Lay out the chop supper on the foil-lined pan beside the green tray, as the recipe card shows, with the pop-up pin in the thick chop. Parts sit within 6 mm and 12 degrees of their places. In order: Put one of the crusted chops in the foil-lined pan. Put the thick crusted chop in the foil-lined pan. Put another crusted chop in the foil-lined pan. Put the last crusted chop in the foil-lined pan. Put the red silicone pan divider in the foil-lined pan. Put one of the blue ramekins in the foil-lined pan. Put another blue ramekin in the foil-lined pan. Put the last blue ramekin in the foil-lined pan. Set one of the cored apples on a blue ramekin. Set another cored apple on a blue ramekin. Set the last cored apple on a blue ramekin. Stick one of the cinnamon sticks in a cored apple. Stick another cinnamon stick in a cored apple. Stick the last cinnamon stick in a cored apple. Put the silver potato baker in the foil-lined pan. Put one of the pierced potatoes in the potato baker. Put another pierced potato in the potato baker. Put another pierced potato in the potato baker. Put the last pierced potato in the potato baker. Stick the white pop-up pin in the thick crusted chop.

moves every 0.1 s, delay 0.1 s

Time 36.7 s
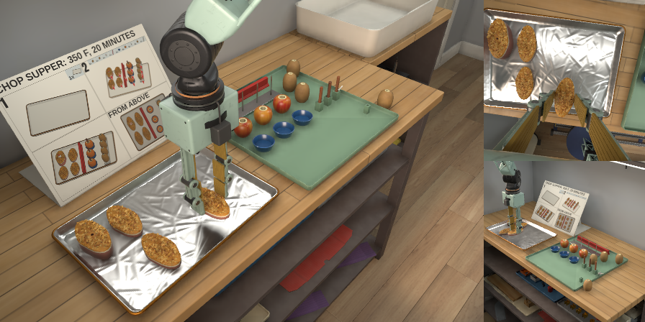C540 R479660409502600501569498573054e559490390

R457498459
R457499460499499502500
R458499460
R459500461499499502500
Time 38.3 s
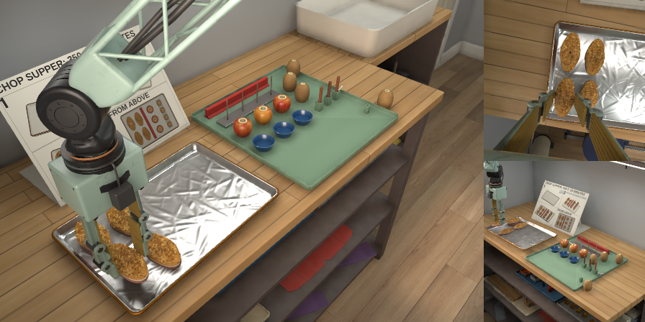C540 R444663375500600500567500574054e540510369

R500518500500499500500
R500519500
R500516500
R500511500
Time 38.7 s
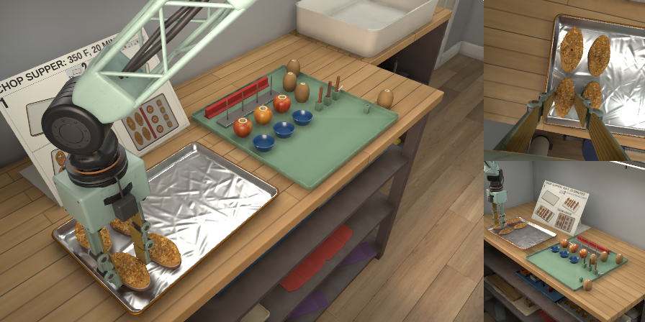C540 R444671375500600500566500575054e537514370

R500504500
hold
hold
R501501500500500500510
R501501500500500500507
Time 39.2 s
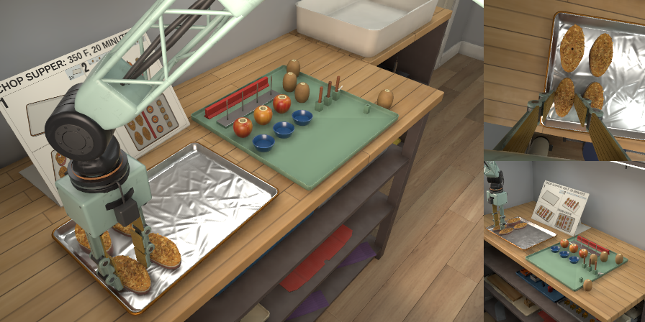C540 R443673375500600500566500575054e536515370

hold
hold
R500498500
R500490500
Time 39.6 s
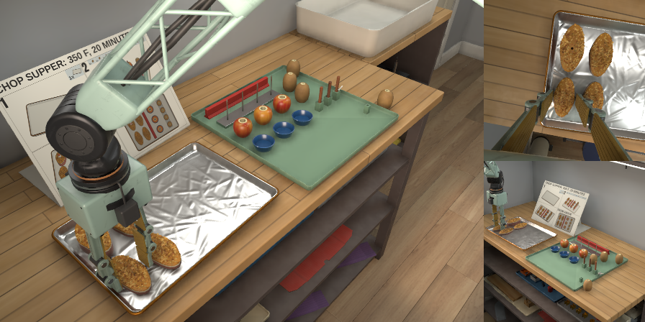C540 R444673375500600500566500575062e536515370

R500480503500499500500
R505474516500495500500
R510474531500491500500
R515481545500487499500
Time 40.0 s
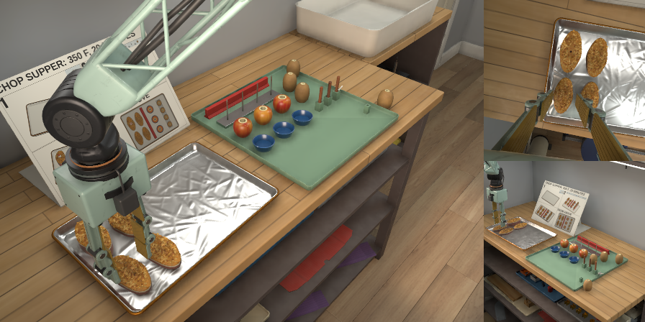C540 R444666377500600500564500577062e539511371

R516486552500486499500
R517493556500486499500
R518494556500486499500
R518494556500486499500
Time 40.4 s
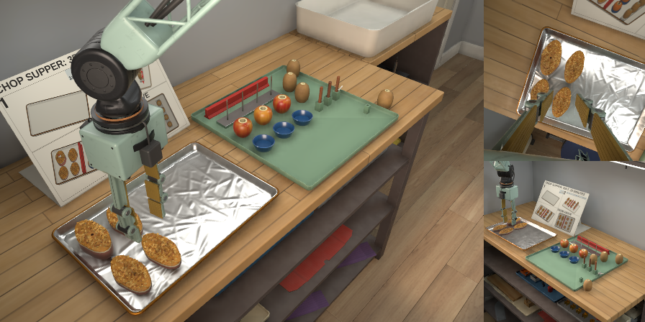C540 R451660398500600500548500588062e545505383

R517496556501486499500
R518496556501486499500
R518496555501485500500
R518496556501486500500
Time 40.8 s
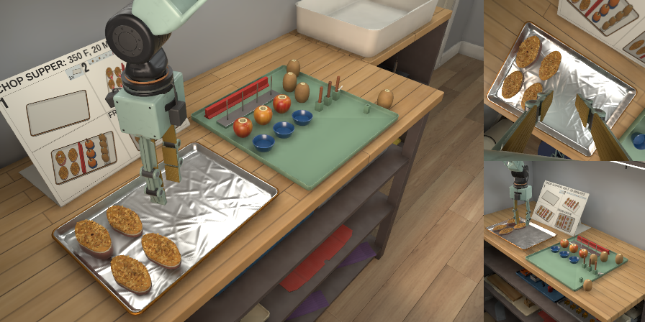C540 R458658421500600499529501596062e550503396

R518496556501486500500
R517495556502486499500
R518495556502486499500
R518496555501486499500
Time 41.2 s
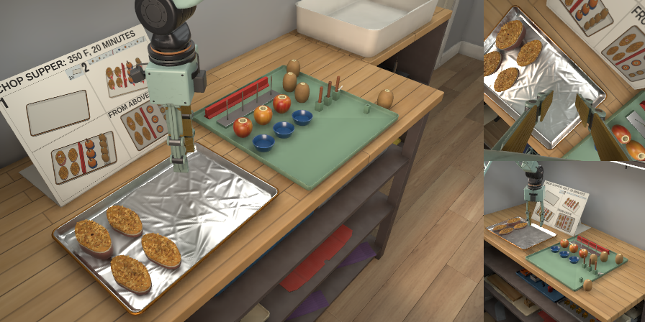C540 R466656444500600499508501600062e555502409

R518497556501486500500
R517496556501486500500
R518495555502486500500
R518496556502486500500
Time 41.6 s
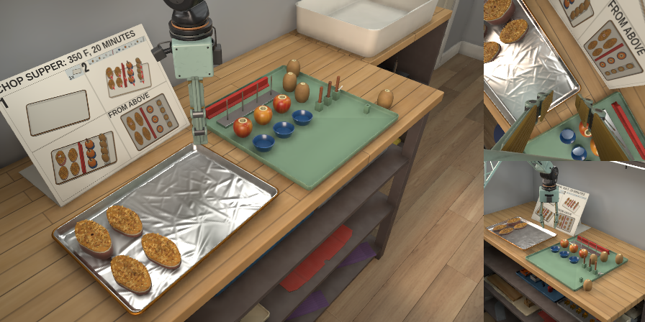C540 R474654467500600499487501599062e560503422

R518496556501486500500
R518497556501486500500
R518497556501486500500
R518496555502486500500
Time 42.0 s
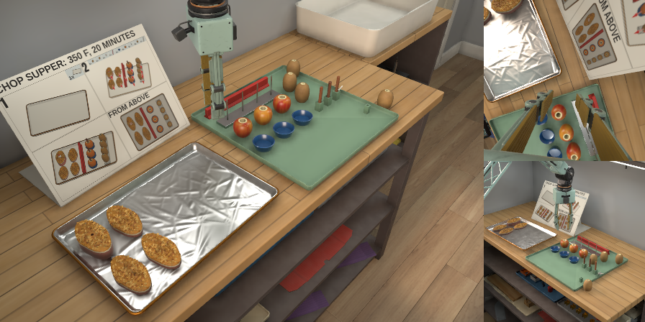C540 R481653490500600499467501594062e565506435

R518497556502485500500
R517500556502485500500
R517503556501486500500
R516509553501487500500
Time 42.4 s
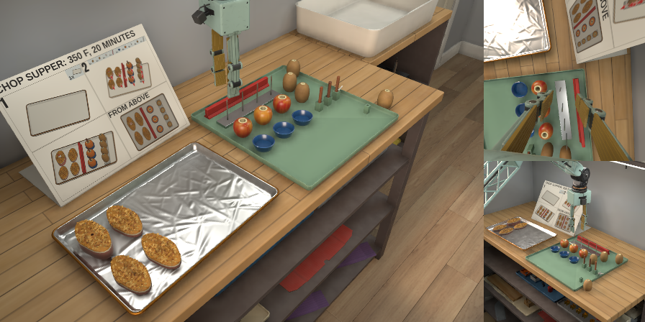C540 R489651513500600499447501585062e570511447

R515516547501487500500
R511523534502489500500
R507527521502492500500
R502523509502495501500
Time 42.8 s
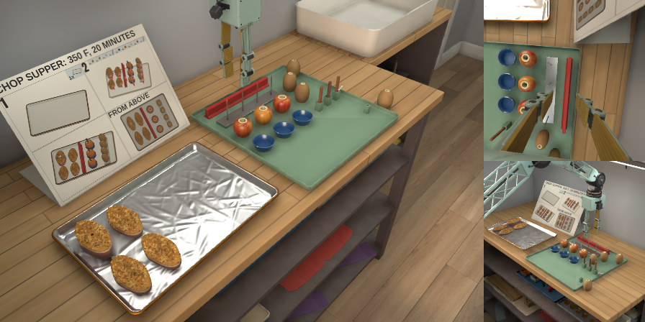C540 R495657532500600498432502574062e572522459

R500517503
R500507499
R500502499502500500500
hold
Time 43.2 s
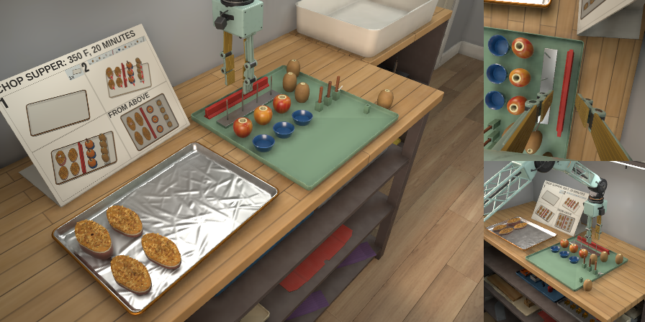C540 R496664534500600499429500570062e571525462

hold
R498506500500500500468
R497511500
R498516500500501500500
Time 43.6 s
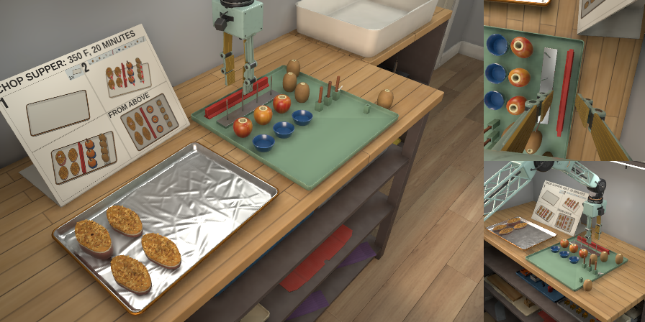C540 R496665534500600500429500570061e571525461

R500516500
R500512500
R500508500
hold
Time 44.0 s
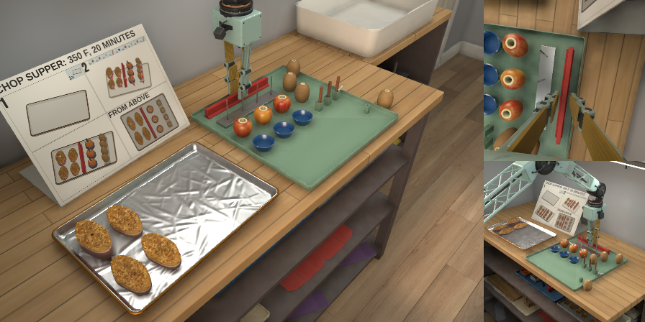C540 R495671534500600500429500571030e570529462

R500501500
hold
hold
R500500500500500500477
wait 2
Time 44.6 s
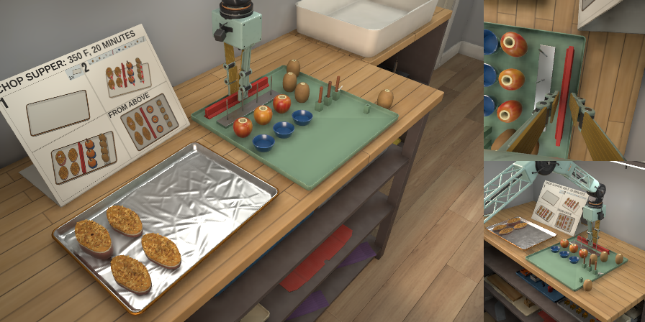C540 R495672534500600500429500571030e569529463

hold
hold
hold
R500495500
